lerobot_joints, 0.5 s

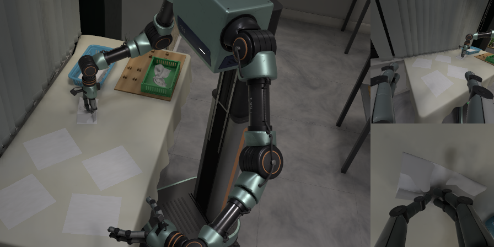R joints -4 19 78 20 -75 82, 375 -373 772, -1 0 -100, 6 -100 0, 3, tips 0 -11 145, 12 9 147, -12 9 147. L joints 8 43 56 121 -86 -16, 490 381 1027, 38 -89 -23, -92 -40 1, 126, tips 0 75 145, 12 -74 147, -12 -74 147. Torso joints 873. Base. Camera 774 1018 2064, -40 -61 -68, -88 46 11
{"right_j1.pos": -3.8, "right_j2.pos": 19.2, "right_j3.pos": 77.6, "right_j4.pos": 20.1, "right_j5.pos": -74.9, "right_j6.pos": 82.3, "right_grip.pos": 2, "right_thumb_x.pos": 0.0, "right_thumb_y.pos": -10.5, "right_thumb_z.pos": 145.3, "right_index_x.pos": 11.5, "right_index_y.pos": 9.3, "right_index_z.pos": 146.6, "right_middle_x.pos": -11.5, "right_middle_y.pos": 9.4, "right_middle_z.pos": 146.5, "left_j1.pos": 8.3, "left_j2.pos": 42.6, "left_j3.pos": 56.3, "left_j4.pos": 121.4, "left_j5.pos": -85.9, "left_j6.pos": -15.7, "left_grip.pos": 100, "left_thumb_x.pos": 0.0, "left_thumb_y.pos": 75.1, "left_thumb_z.pos": 145.4, "left_index_x.pos": 11.5, "left_index_y.pos": -74.1, "left_index_z.pos": 146.5, "left_middle_x.pos": -11.5, "left_middle_y.pos": -74.1, "left_middle_z.pos": 146.5, "t1.pos": 873.0, "forward.pos": 0.0, "left.pos": 0.0, "turn_left.pos": 0.0}

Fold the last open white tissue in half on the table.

{"right_j1.pos": -3.5, "right_j2.pos": 18.1, "right_j3.pos": 76.6, "right_j4.pos": 19.1, "right_j5.pos": -73.9, "right_j6.pos": 82.1, "right_grip.pos": 13, "right_thumb_x.pos": 0.0, "right_thumb_y.pos": -18.4, "right_thumb_z.pos": 145.4, "right_index_x.pos": 11.5, "right_index_y.pos": 17.4, "right_index_z.pos": 146.7, "right_middle_x.pos": -11.5, "right_middle_y.pos": 16.6, "right_middle_z.pos": 146.8, "left_j1.pos": 8.3, "left_j2.pos": 42.5, "left_j3.pos": 56.3, "left_j4.pos": 121.3, "left_j5.pos": -85.9, "left_j6.pos": -15.7, "left_grip.pos": 100, "left_thumb_x.pos": 0.0, "left_thumb_y.pos": 75.2, "left_thumb_z.pos": 145.4, "left_index_x.pos": 11.5, "left_index_y.pos": -74.1, "left_index_z.pos": 146.5, "left_middle_x.pos": -11.5, "left_middle_y.pos": -74.1, "left_middle_z.pos": 146.5, "t1.pos": 872.9, "forward.pos": 0.1, "left.pos": 0.0, "turn_left.pos": 0.0}
